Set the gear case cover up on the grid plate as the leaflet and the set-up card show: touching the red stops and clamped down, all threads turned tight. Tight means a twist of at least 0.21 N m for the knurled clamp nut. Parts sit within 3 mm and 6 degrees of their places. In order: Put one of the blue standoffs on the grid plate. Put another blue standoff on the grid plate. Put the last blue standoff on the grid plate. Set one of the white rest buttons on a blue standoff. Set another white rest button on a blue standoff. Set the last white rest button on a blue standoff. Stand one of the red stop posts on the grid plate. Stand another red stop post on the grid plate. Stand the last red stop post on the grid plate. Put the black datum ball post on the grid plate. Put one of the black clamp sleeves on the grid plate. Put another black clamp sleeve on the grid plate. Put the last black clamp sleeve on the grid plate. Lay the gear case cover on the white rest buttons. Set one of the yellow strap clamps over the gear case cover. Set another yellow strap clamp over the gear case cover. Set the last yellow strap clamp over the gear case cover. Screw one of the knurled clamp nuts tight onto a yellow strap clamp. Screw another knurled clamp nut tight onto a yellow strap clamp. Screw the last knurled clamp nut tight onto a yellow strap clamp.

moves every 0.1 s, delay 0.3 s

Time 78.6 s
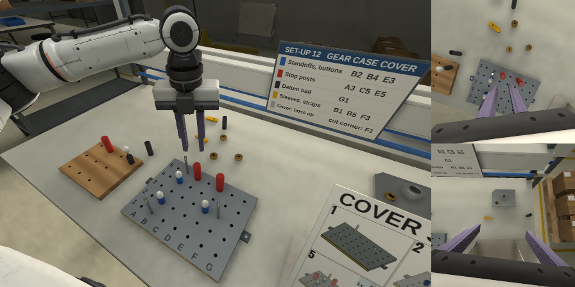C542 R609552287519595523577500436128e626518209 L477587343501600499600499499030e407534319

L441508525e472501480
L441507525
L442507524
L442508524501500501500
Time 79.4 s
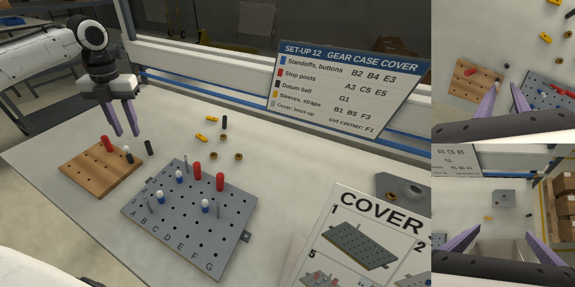C542 R609552287519595523577500436128e626518209 L428593364501600499600499499040e385537304

L462512517
L479516510
L493520504
L499513501
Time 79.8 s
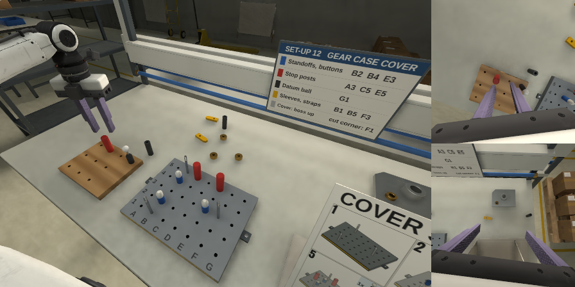C542 R609552287519595523577500436128e626518209 L403598374501600499600499499040e383539302

hold
hold
hold
hold
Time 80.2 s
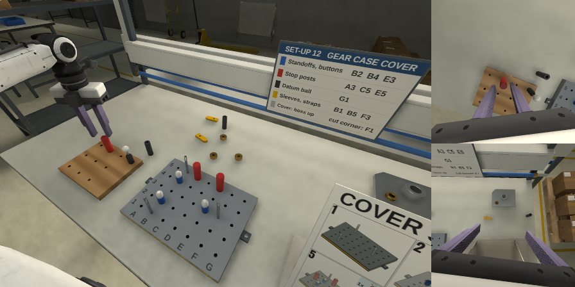C542 R609552287519595523577500436128e626518209 L401604375500600500600500499040e383540302

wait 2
L501511500
L501521500
L501521500
L501515500
